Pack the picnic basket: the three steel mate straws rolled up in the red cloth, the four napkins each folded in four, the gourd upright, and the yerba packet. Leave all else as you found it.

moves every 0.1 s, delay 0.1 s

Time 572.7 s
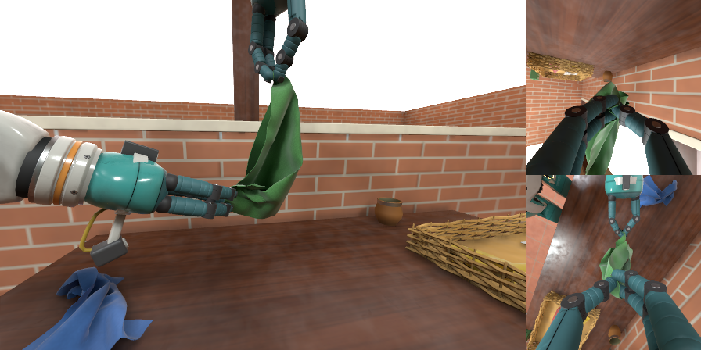C508 R506471321500600500435500576000t500497646i512506647m488506648e568424281 L485519316572534561435500576000t500505646i512499647m488498647e381465256 E494509

L496502498e497503496
L496505497e497504497
L496503498e497503497
L496503498e497503497
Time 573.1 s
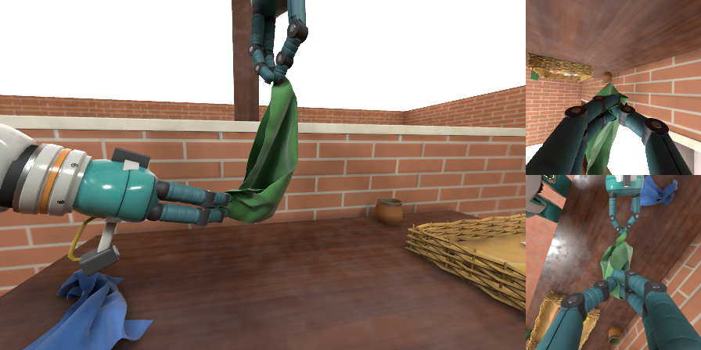C508 R506471321500600500435500576000t500497646i512506647m488506648e568425281 L484520315571534561435500576000t500505646i512499647m488498647e380467254 E494509

L496504498500500499500e497503497
L496502498e497503496
hold
hold
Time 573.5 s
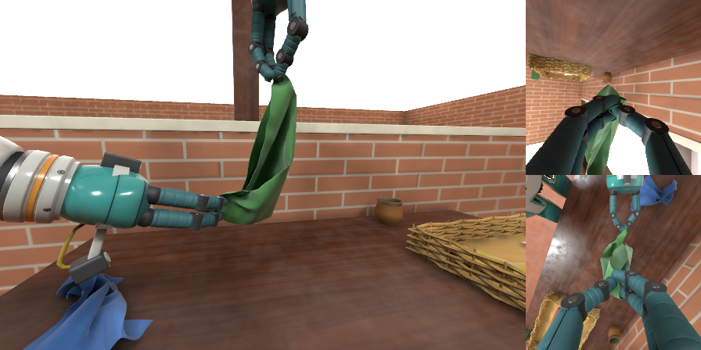C508 R506471321500600500435500576000t500497646i512506647m488506648e568424281 L482521314572534561435500576000t500505646i512499647m488498647e379468253 E494509

hold
L500501500
L500501500
L500500500
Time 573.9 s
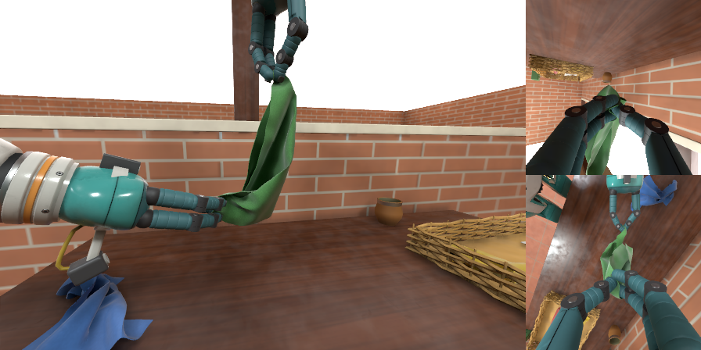C508 R506471321500600500435500576000t500497646i512506647m488506648e568424281 L482522314572534561435500576000t500505646i512499647m488498647e378468252 E494509

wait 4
L500499500t500485492i500512494m500512494
L499498500t500490495i500506496m500507496
L499497499t500505499i500492499m500493499
L499496498t500502499i500495499m500496499
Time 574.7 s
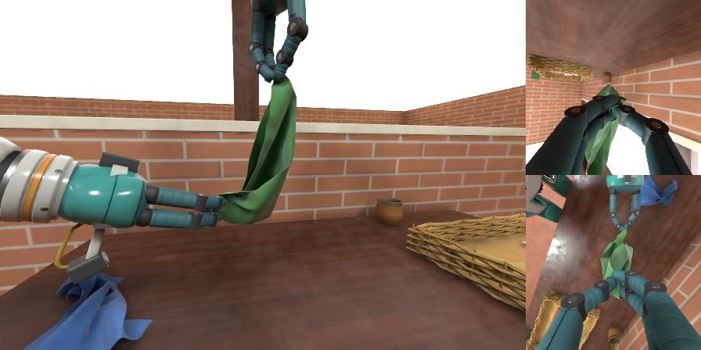C508 R506471321500600500435500576000t500497646i512506647m488506648e568424281 L482521314572534561435500576000t500505646i512498647m488497647e378468252 E494509

L498496498t500511501i500487500m500488500
L498496499t500506500i500493500m500494500
L498496499t500511500i500489500m500489500
L499496499t500503500i500497500m500496500
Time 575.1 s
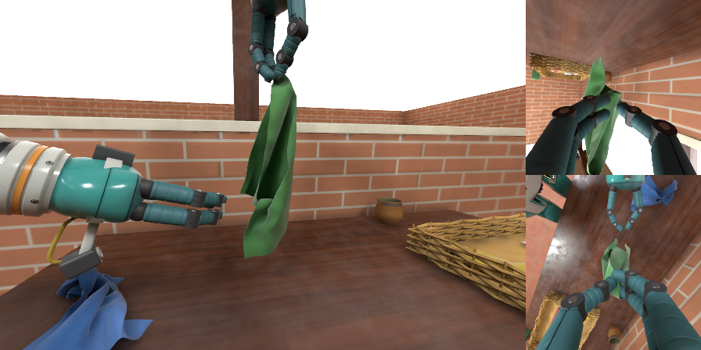C508 R506471321500600500435500576000t500497646i512506647m488506648e568424281 L481519313572534561435500576009t500514645i512487646m488488646e378466251 E494509

L499496498t500510500i500490500m500490500
L499496498t500504500i500496500m500496500
L499497499t500507500i500492500m500492500
L499498500m500495500
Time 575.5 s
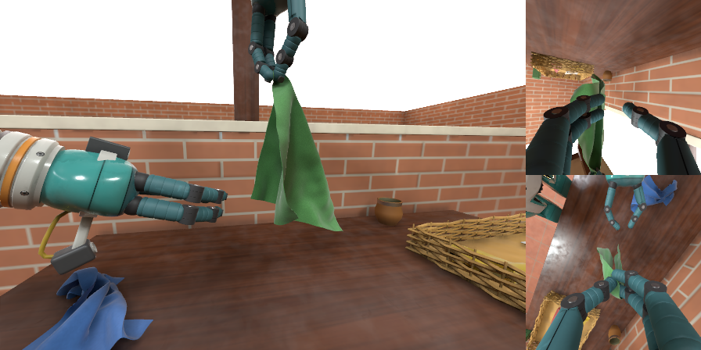C508 R506471321500600500435500576000t500497646i512506647m488506648e568424281 L480517312572534561435500576025t500522645i512480646m488480647e377465250 E494509

L499499500
hold
Lt500501500
hold
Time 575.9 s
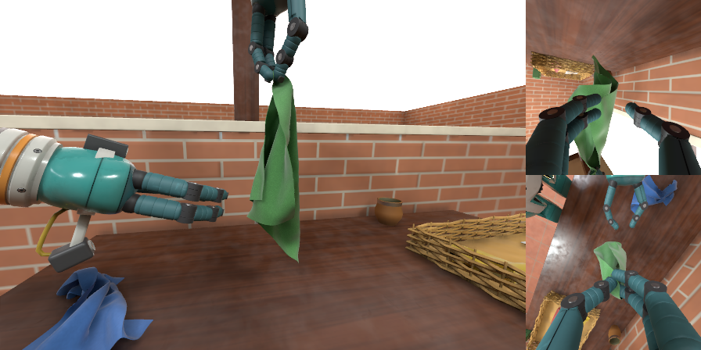C508 R506471321500600500435500576000t500497646i512506647m488506648e568424281 L480517312572534561435500576034t500526645i512475646m488475647e377464250 E494509

hold
hold
hold
hold
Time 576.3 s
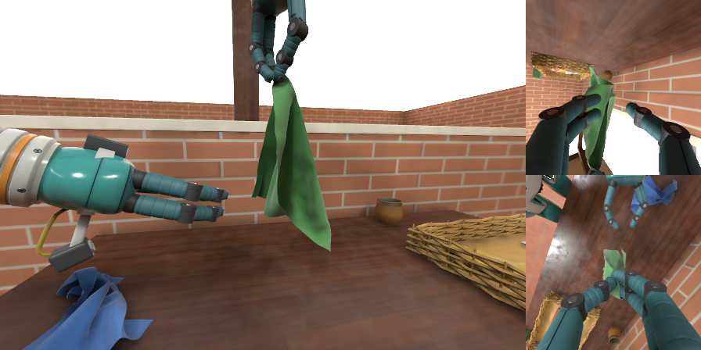C508 R506471321500600500435500576000t500497646i512506647m488506648e568424281 L480517312572534561435500576034t500526646i512475646m488475647e377464250 E494509

hold
hold
hold
hold
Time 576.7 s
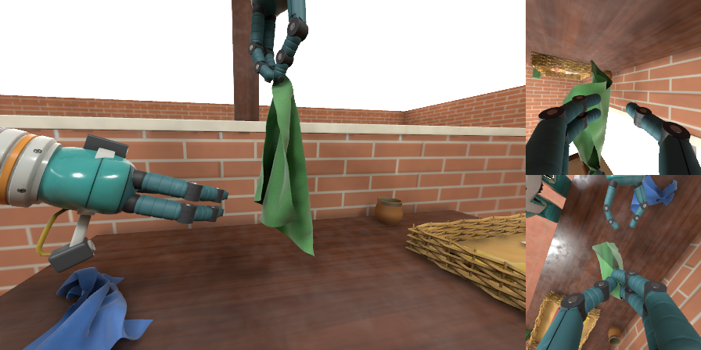C508 R506471321500600500435500576000t500497646i512506647m488506648e568424281 L480517312572534561435500576034t500526646i512475646m488475647e377464250 E494509

hold
hold
hold
hold
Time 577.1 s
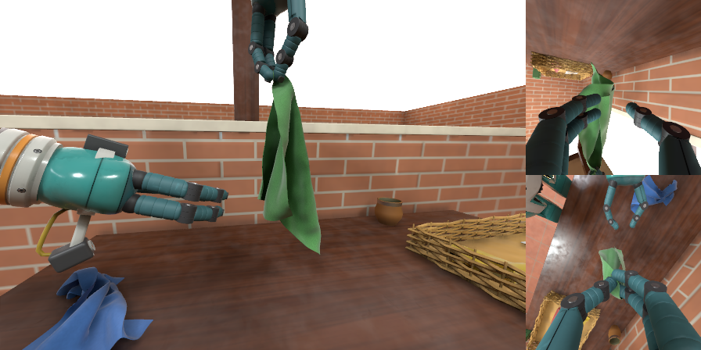C508 R506471321500600500435500576000t500497646i512506647m488506648e568424281 L480517312572534561435500576034t500526646i512475646m488475647e377464250 E494509

hold
hold
hold
hold
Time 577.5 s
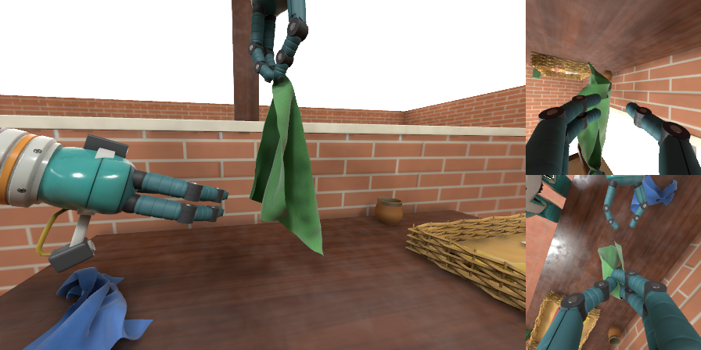C508 R506471321500600500435500576000t500497646i512506647m488506648e568424281 L480517312572534561435500576034t500526646i512475646m488475647e377464250 E494509

hold
hold
hold
hold
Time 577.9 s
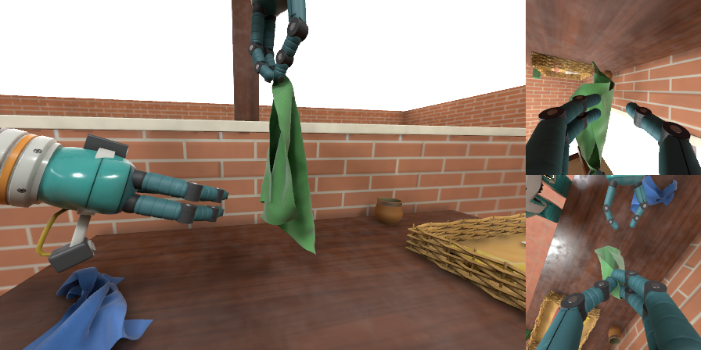C508 R506471321500600500435500576000t500497646i512506647m488506648e568424281 L480517312572534561435500576034t500526646i512475646m488475647e377464250 E494509

hold
hold
hold
hold
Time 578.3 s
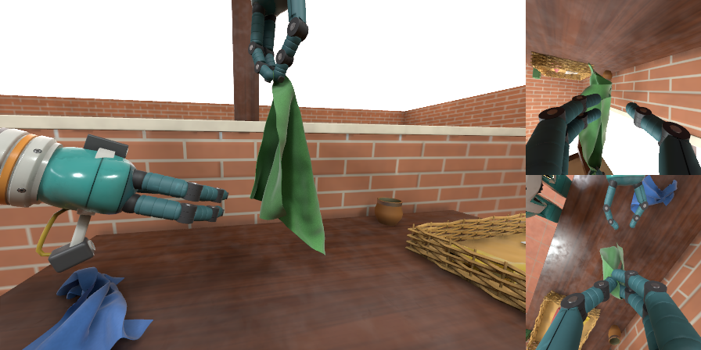C508 R506471321500600500435500576000t500497646i512506647m488506648e568424281 L480517312572534561435500576034t500526646i512475646m488475647e377464250 E494509

hold
hold
hold
hold
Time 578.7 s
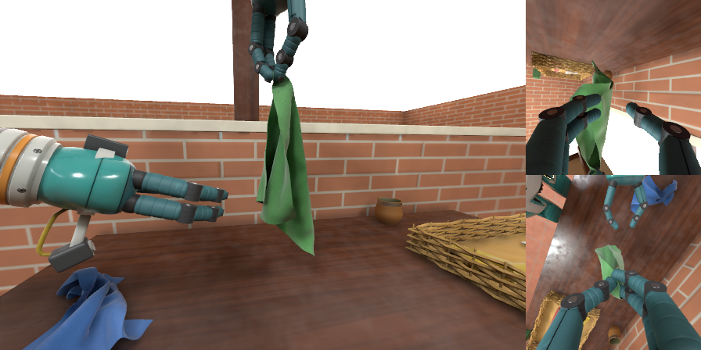C508 R506471321500600500435500576000t500497646i512506647m488506648e568424281 L480517312572534561435500576034t500526646i512475646m488475647e377464250 E494509

hold
hold
hold
hold
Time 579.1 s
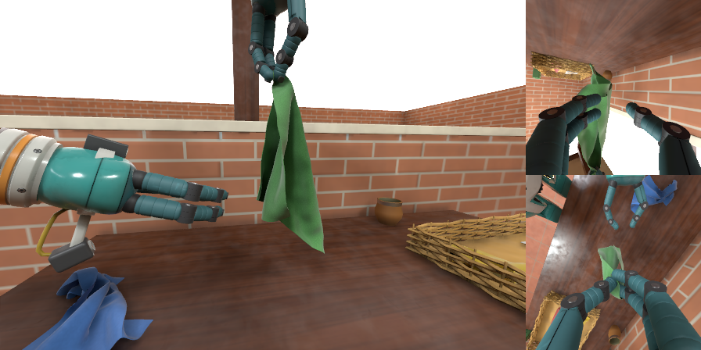C508 R506471321500600500435500576000t500497646i512506647m488506648e568424281 L480517312572534561435500576034t500526646i512475646m488475647e377464250 E494509

hold
hold
hold
hold
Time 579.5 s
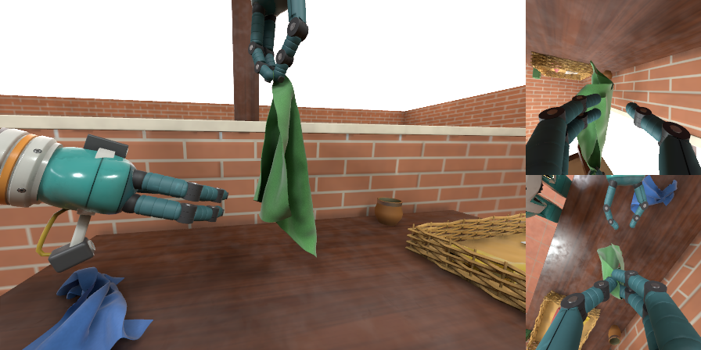C508 R506471321500600500435500576000t500497646i512506647m488506648e568424281 L480517312572534561435500576034t500526646i512475646m488475647e377464250 E494509

hold
hold
hold
hold
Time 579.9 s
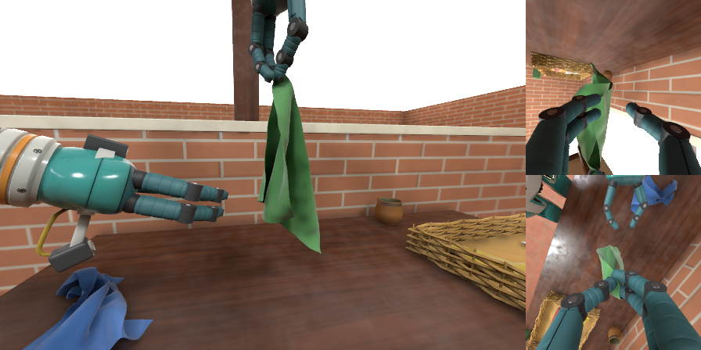C508 R506471321500600500435500576000t500497646i512506647m488506648e568424281 L480517312572534561435500576034t500526646i512475646m488475647e377464250 E494509

hold
hold
hold
hold
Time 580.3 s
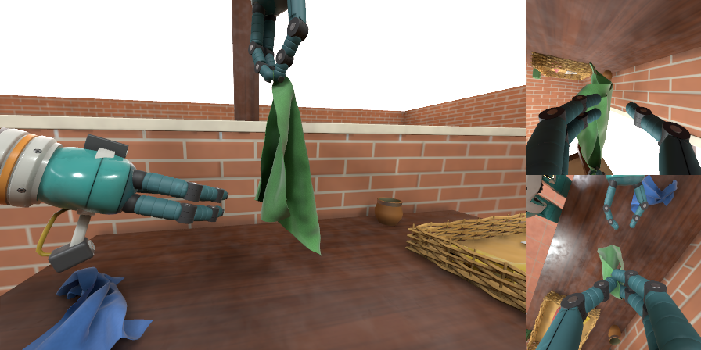C508 R506471321500600500435500576000t500497646i512506647m488506648e568424281 L480517312572534561435500576034t500526646i512475646m488475647e377464250 E494509

hold
hold
hold
hold
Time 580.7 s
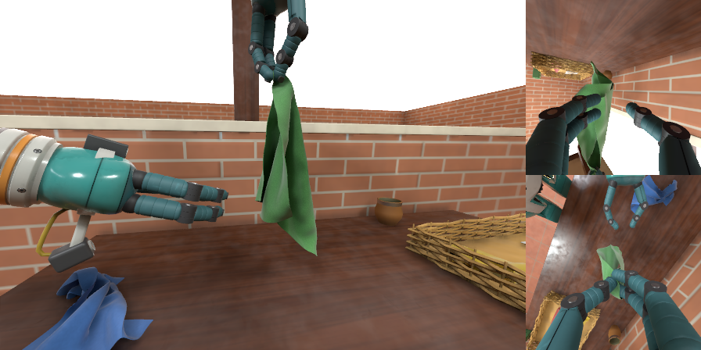C508 R506471321500600500435500576000t500497646i512506647m488506648e568424281 L480517312572534561435500576034t500526646i512475646m488475647e377464250 E494509

hold
hold
hold
hold
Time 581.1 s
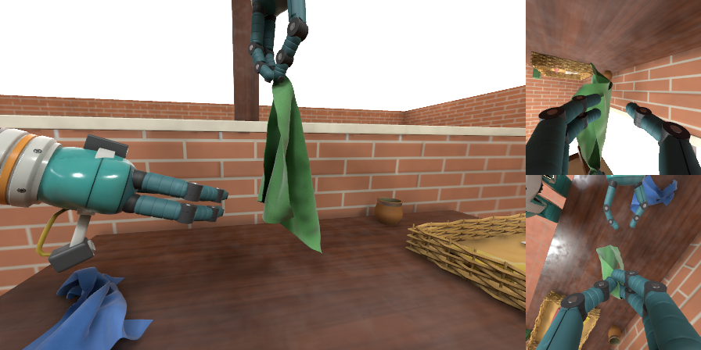C508 R506471321500600500435500576000t500497646i512506647m488506648e568424281 L480517312572534561435500576034t500526646i512475646m488475647e377464250 E494509

hold
hold
hold
hold
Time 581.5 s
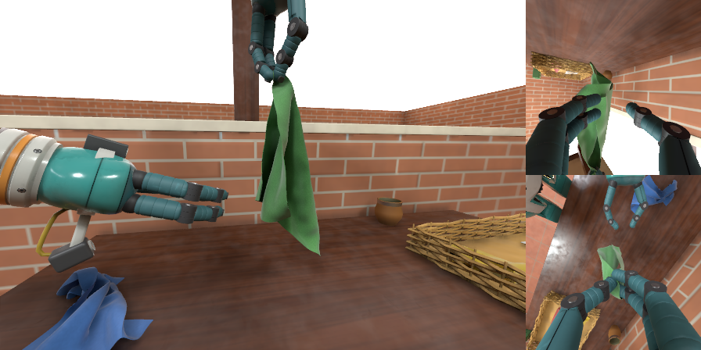C508 R506471321500600500435500576000t500497646i512506647m488506648e568424281 L480517312572534561435500576034t500526646i512475646m488475647e377464250 E494509

hold
hold
hold
L502497497500499500500
L505494495500498500500
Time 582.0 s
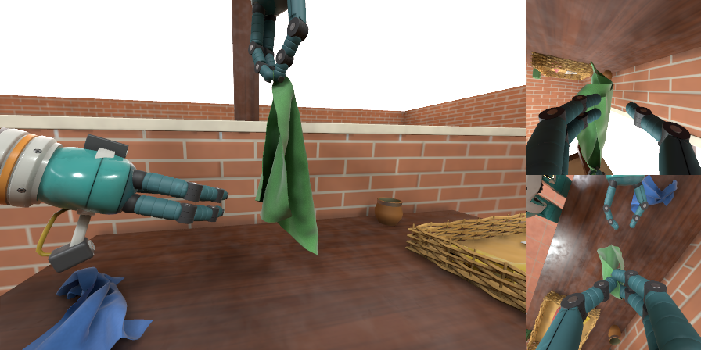C508 R506471321500600500435500576000t500497646i512506647m488506648e568424281 L480517312572534561435500576034t500526646i512475646m488475647e377464250 E494509

L509492492501496500500
L512490491501494500500
L514489491500493499500
L514490492501492499500t500499500
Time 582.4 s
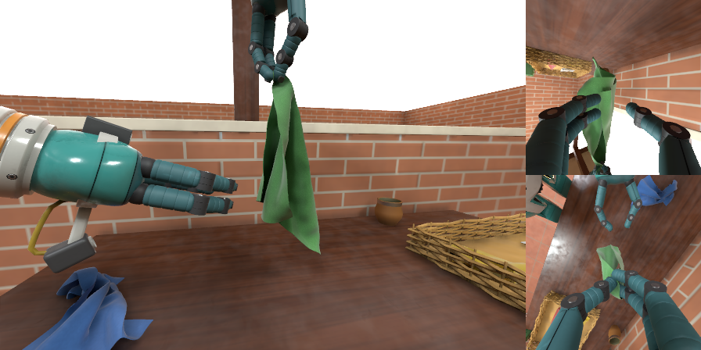C508 R506471321500600500435500576000t500497646i512506647m488506648e568424281 L485513309567533566430500571034t500526646i512475646m488475647e379461252 E494509

L516492495501491500500t500496499i500503499m500503499
L518494498501491500500t500499500i500502500m500501500
L517499503501494499500t500497499i500502500m500503500e523501522
L515502508t500501501i500500501m500500501e519502517
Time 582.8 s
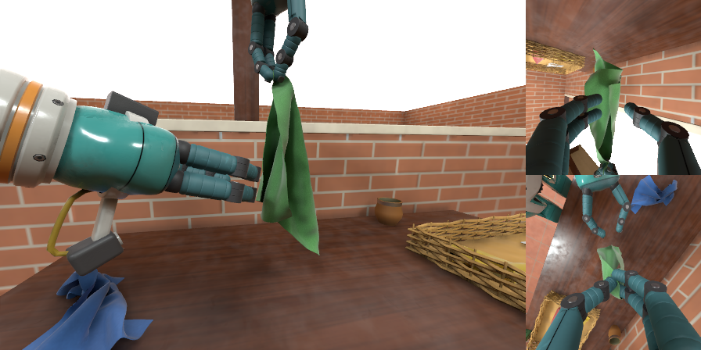C508 R506471321500600500435500576000t500497646i512506647m488506648e568424281 L492510307559531575421500562031t500524645i512477646m488476646e388460262 E494509

L512504513500499500500t500501500e513503512
L509507515t500500501m500501500e510506510
L507504512m500501500e507503506
L504505508
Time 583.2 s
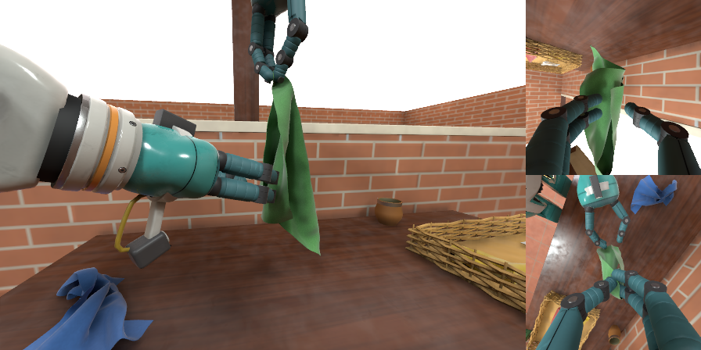C508 R506471321500600500435500576000t500497646i512506647m488506648e568425280 L496512313557531576420500560031t500524646i512476647m488477647e395462268 E494509

L502502504
L500501502
Lm500499500
hold
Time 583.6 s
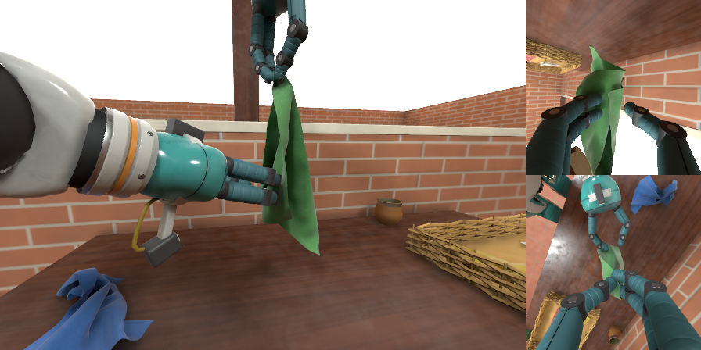C508 R506472321500600500435500576000t500497646i512506647m488506648e568425280 L497513315558531576420500561030t500524646i512476647m488478647e396463269 E494509

hold
L501500500500498500500
L501500501500494500500
L502501502500491500500
L503501502500489500500
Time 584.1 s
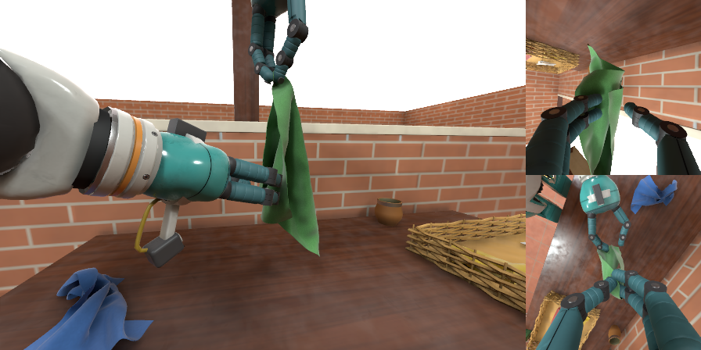C508 R506472321500600500435500576000t500497646i512506647m488506648e568425280 L497513315554531578418500557030t500524646i512476647m488477647e398464270 E494509

L503501502500487500500
L503501502500487500500
L502501502500490500500
L501501502500493500500e515502508
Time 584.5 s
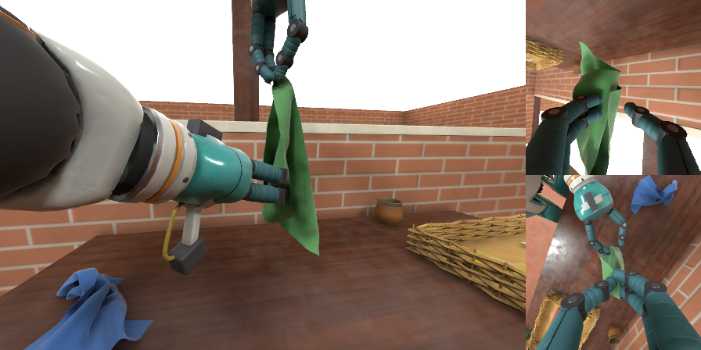C508 R506472321500600500435500576000t500497646i512506647m488506648e568425280 L498513316539531586409500541030t500524646i512476647m488477647e407467276 E494509

L500500501500496500500
hold
hold
hold
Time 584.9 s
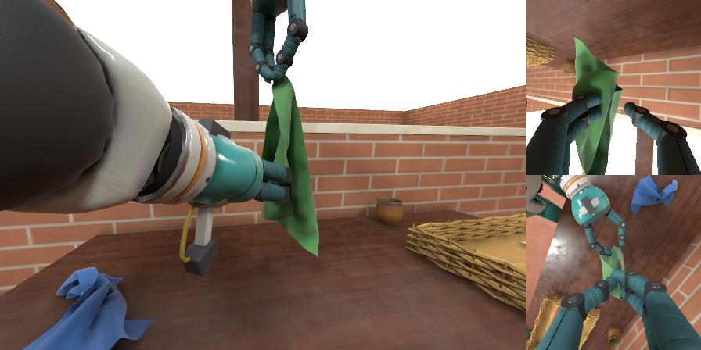C508 R506471321500600500435500576000t500497646i512506647m488506648e568424281 L498513317533531589406500535030t500524646i512476647m488477647e411467278 E494509

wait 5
Li500501500m500501500
L501500501i500502500
L501500502
L501500502t500498500m500501500
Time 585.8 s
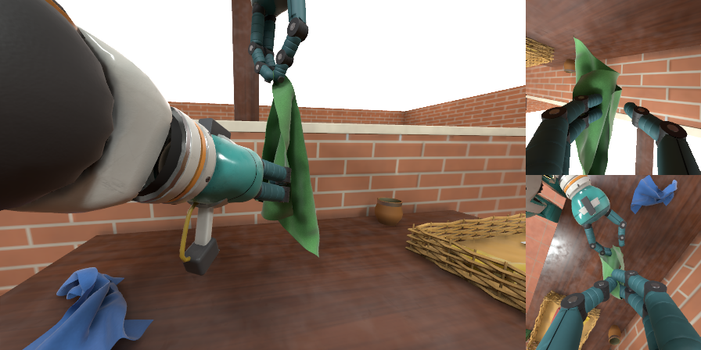C508 R506471321500600500435500576000t500497646i512506647m488506648e568424281 L498513317534531589406500535030t500524646i512477647m488477647e411467278 E494509

L501500503t500499500m500501500
L501500503t500495500i500505500m500505500
L501500502t500496499i500503499m500503499
L501500502t500492497i500506498m500506498
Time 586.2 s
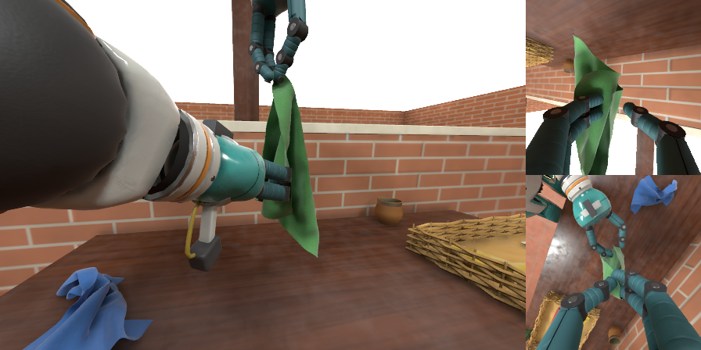C508 R506471321500600500435500576000t500497646i512506647m488506648e568424281 L499513318534531589406500535026t500522646i512479647m488479647e411467278 E494509

L501500502t500496500i500505500m500505500
L501500501m500503501
Lt500502501i500499501m500499501
Lt500494498i500504499m500504499
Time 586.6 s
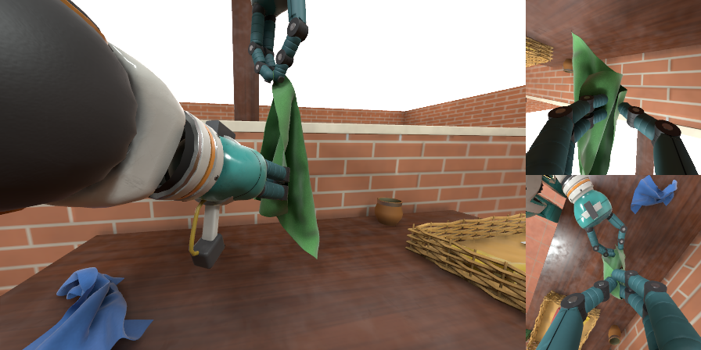C508 R506471321500600500435500576000t500497646i512506647m488506648e568424281 L499513319533531589406500535014t500516645i512485646m488484646e411467278 E494509

Lt500499500i500501500m500502500
hold
hold
Lt500496500i500505500m500505500
hold
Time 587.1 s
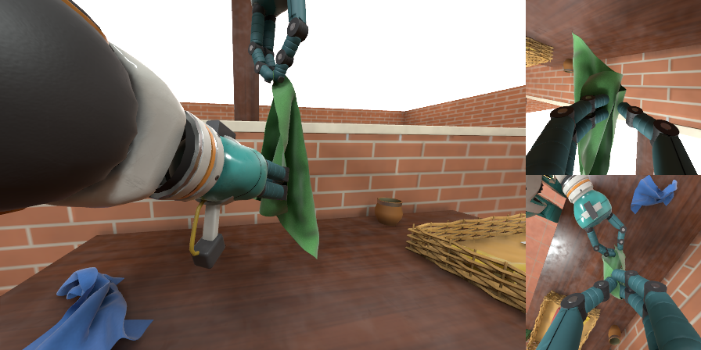C508 R506471321500600500435500576000t500497646i512506647m488506648e568424281 L499513319534531589406500535011t500515645i512486647m488486647e411467278 E494509

Lt500495500i500505500m500505500
Lt500496500i500505500m500505500
Lt500496500i500505500m500505500
Lt500496500i500505500m500505500
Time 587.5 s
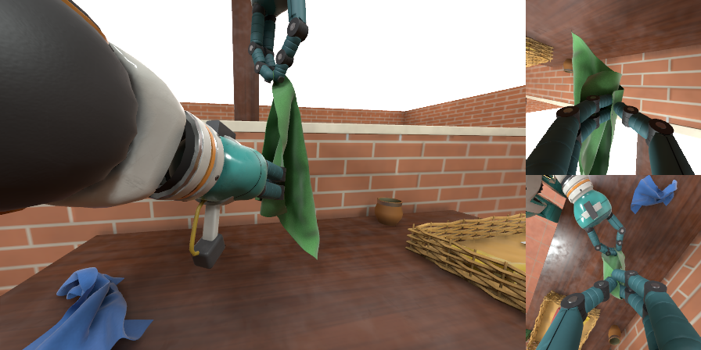C508 R506471321500600500435500576000t500497646i512506647m488506648e568424281 L499513319534531589406500535000t500509645i512492647m488492647e411467278 E494509

Lt500495500i500505500m500506500
Li500506499m500507499
Lt500498499i500503499m500503499
Lt500492496i500507497m500507497
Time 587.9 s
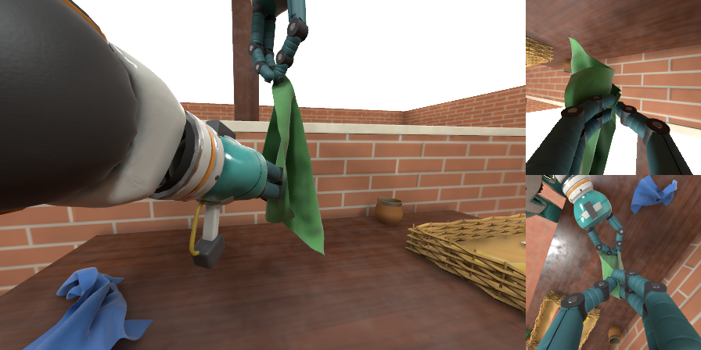C508 R506471321500600500435500576000t500497646i512506647m488506648e568424281 L499513319534531589406500535000t500508647i512495648m488495648e411467278 E494509

Lt500486494i500511495m500511495
Lt500483492i500513494m500513494
hold
hold
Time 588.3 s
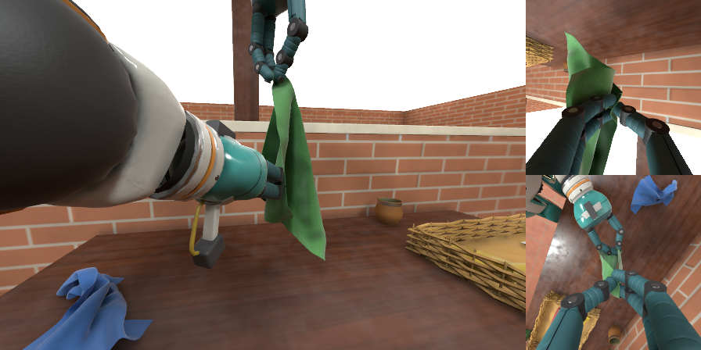C508 R506471321500600500435500576000t500497646i512506647m488506648e568424281 L499513319534531589406500535000t500507646i512496647m488495648e411467278 E494509

hold
hold
hold
hold
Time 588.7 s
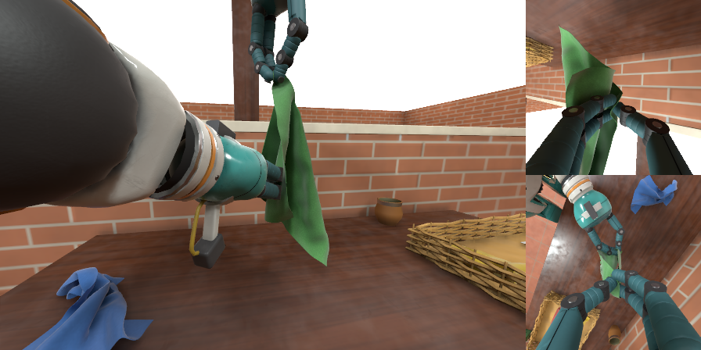C508 R506471321500600500435500576000t500497646i512506647m488506648e568424281 L499513319534531589406500535000t500507646i512496647m488495648e411467278 E494509

hold
hold
hold
hold
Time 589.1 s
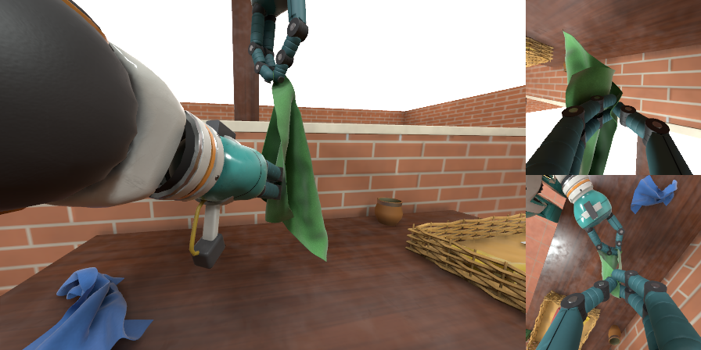C508 R506471321500600500435500576000t500497646i512506647m488506648e568424281 L499513319534531589406500535000t500507646i512496647m488495648e411467278 E494509

hold
Le498505499
Le493519498
Le490531496
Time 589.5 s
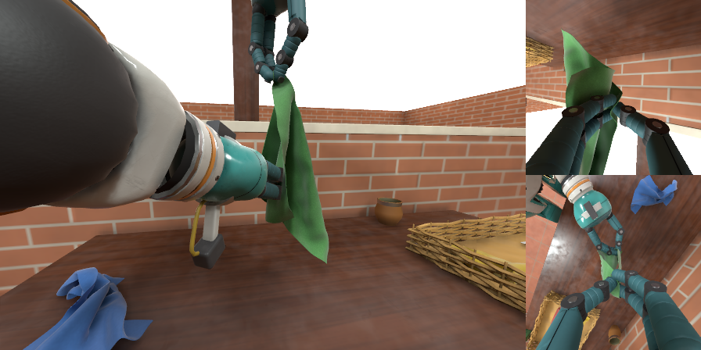C508 R506471321500600500435500576000t500497646i512506647m488506648e568425281 L499513319534531589406500535000t500507646i512496647m488495648e411468278 E494509

L500500500e490536495
Le491536493
Le493537492
Le495537491
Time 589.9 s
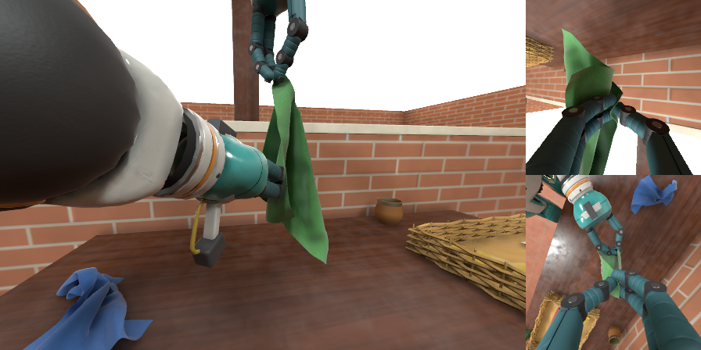C508 R506471321500600500435500576000t500497646i512506647m488506648e568425281 L499513319533532589406500535000t500507646i512496647m488495648e407482276 E494509

Le497537490
Le499537489
R500500500500499500500 L499500501e499531489
R501500500500495500500 L497500500499502501500e494513492
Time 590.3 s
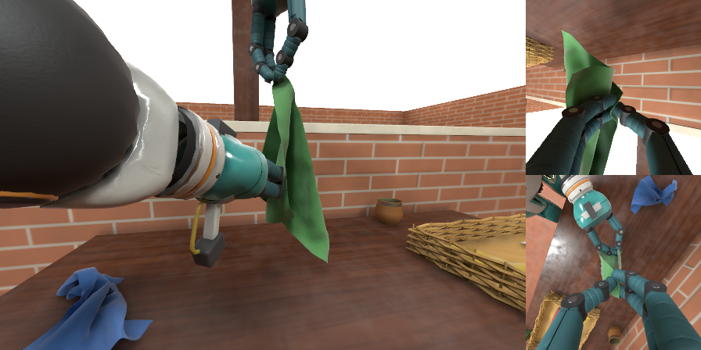C508 R506471321500600500435500576000t500497646i512506647m488506648e568425281 L499513319533532589406500535000t500507646i512496647m488495648e405498272 E494509

R501500500500490500500 L495498500497505502500
R502502501500486500500 L491498500495507503500
R503503501500482500500 L489497500494508504500
R503503501500481499500 L489497500493509504500
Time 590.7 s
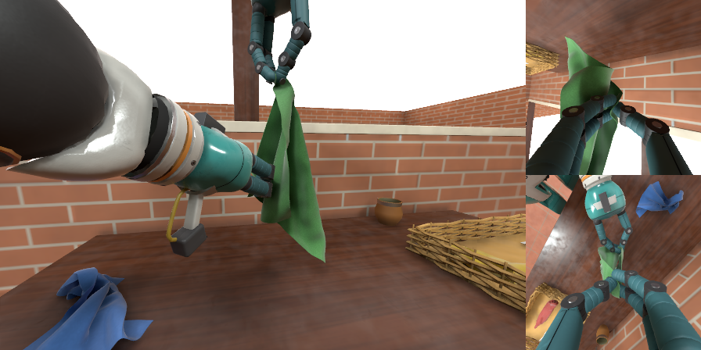C508 R507472321500600500423500563000t500497646i512506647m488506648e569426281 L496513319539538584410498543000t500507646i512496647m488495648e400498269 E494509

R503503501501481499500 L489497500493509504500
R502504501501481500500 L489498501493508504500
R503504501500480500500e504503501 L489497501493508504500
R504505502500480500500e504503501 L490497501493509505500
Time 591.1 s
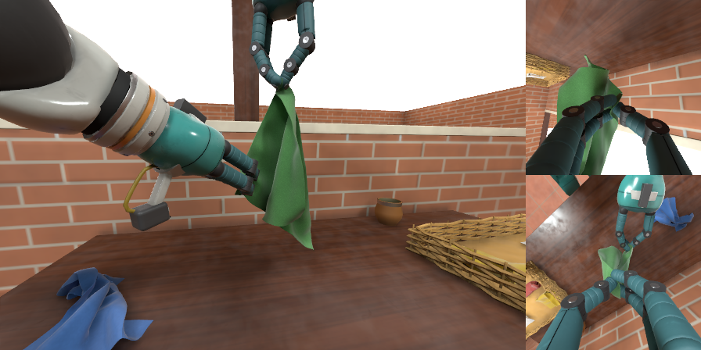C508 R508474322500600500407500538000t500497646i512505647m488506648e570428283 L492512319547549574416498554000t500506646i512497647m488495648e392488265 E494509

R503505502500481500500e504504502 L490496501493509505500
R503505502500481500500e503505503 L490497501492509504500
R503505502500481500500 L490498501493509504500
R503504502500481500500 L491495502494508506500
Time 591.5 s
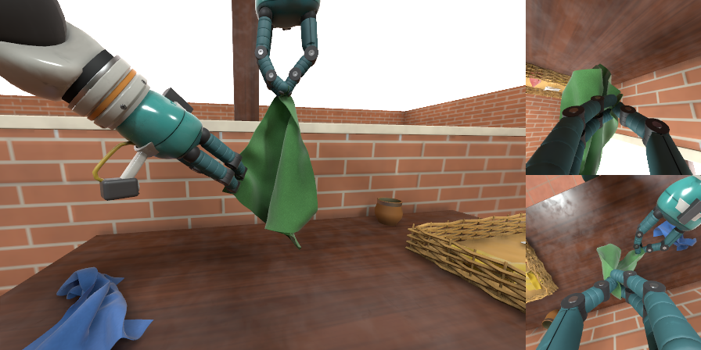C508 R509476323500600500400500509000t500498646i512504647m488507648e572430283 L487510319552559561424500565000t500506646i512497647m488495648e386476261 E494509

R504507502500481500500 L491498502493508507500
R504507502500481500500t500514493 L491497503494509508500
R503508503500481500500 L491497503494509508500
R503509503500481500500 L491497503494508508500
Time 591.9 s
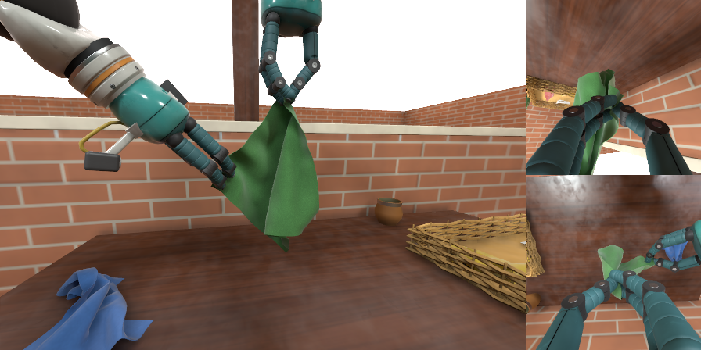C508 R511479324500600500402500479000t500498645i512503647m488507648e574433285 L483509320553570549434498575000t500506646i512497647m488495648e385467260 E494509

R504509503500481500500e504504502 L491497503494508508500
R504509504501481500500 L492496503494509508500
R504509504501480500500 L492496503494509508500
R504509504500480500500 L493496504494509508500
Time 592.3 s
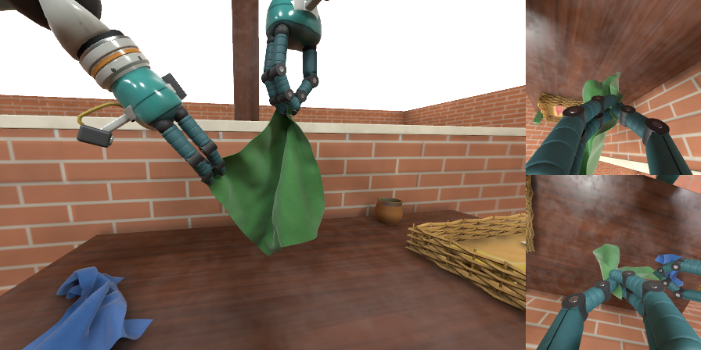C508 R512482325500600500412500452000t500499645i512502646m488508648e576435286 L479507321549580535444498583000t500506646i512498647m488495648e387462261 E494509

R504510504500481499500 L494497504494508508500
R503510504500481499500 L494496505495508508500
R503510504500481500500 L495495504495509508500
R504510504500481500500e503506501 L496496504496508509500
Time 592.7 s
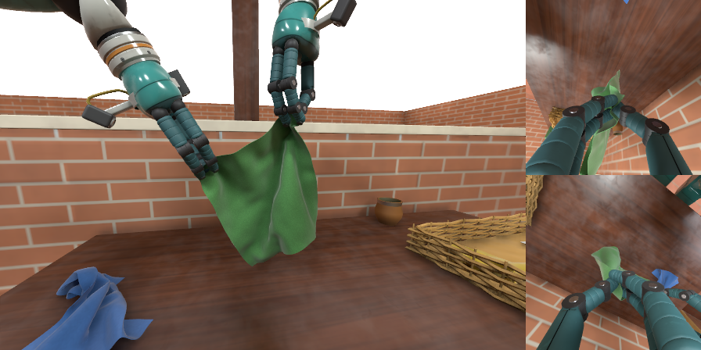C508 R514487327500600500431500428000t500499645i512502646m488508648e577439288 L476506322543588522455499590000t500506646i512498646m488495648e391460264 E494509

R504510504500480500500e503505501 L497496504497508511500
R503510504500480500500e503506502 L497496504497508511500
R504513504500481500500e503509503 L496498505497507511500
R504510505501481500500e504508502 L496495506497507511500
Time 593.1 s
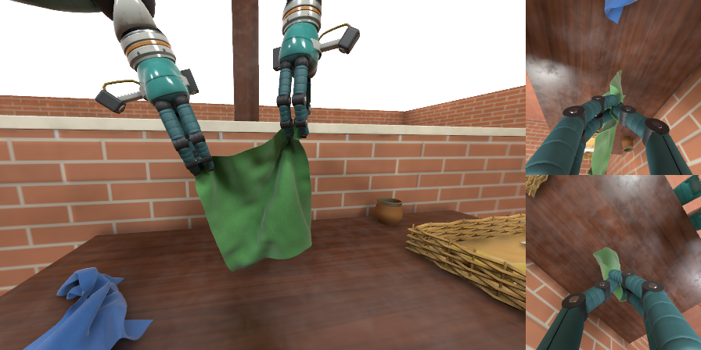C508 R516492329500600500455500411000t500499645i512502646m488508648e578442289 L474505324531594512467499594000t500506646i512498646m488495648e398457269 E494509

R503509504501481500500e503506501 L497494505497508512500
R504514504499481500500 L498498504497508512500
R503510505500480500500 L499494505498508511500
R504511505500480500500 L499495506497507511500
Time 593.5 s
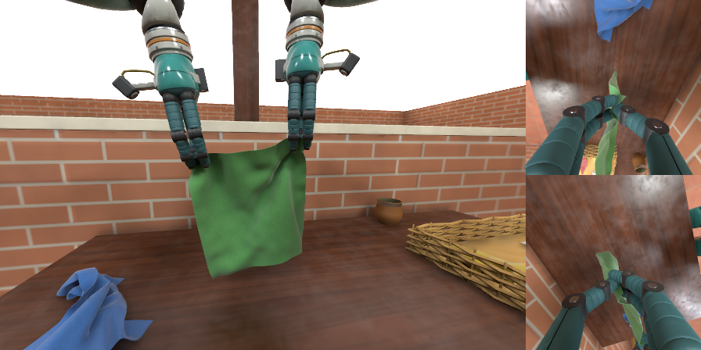C508 R517497331500600500483500402000t500499645i512501646m488508648e579446289 L473503326515599505479498598000t500506646i512499646m488495648e407453273 E494509

R503511504500482500500 L499496505497507510500
R503509504500486500500 L499497504498506508500e518490505
R502506502500490500500 L499498503499504506500e513489502
hold
